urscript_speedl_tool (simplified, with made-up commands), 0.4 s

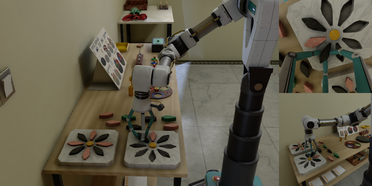R -11 747 1000, -4 100 4, -80 -1 -60, 28, tips 0 -22 199, 17 9 198, -17 10 198. Camera 784, -1 47 88, 100 2 0

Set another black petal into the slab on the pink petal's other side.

speedl(in_tool([-0.001, 0.001, 0.002, 0.02, 0.07, 0.00]), a=5)
rq_move(236)
set_thumb([0.000, 0.000, 0.000])
set_index([0.003, -0.001, 0.002])
set_middle([-0.003, -0.002, 0.001])
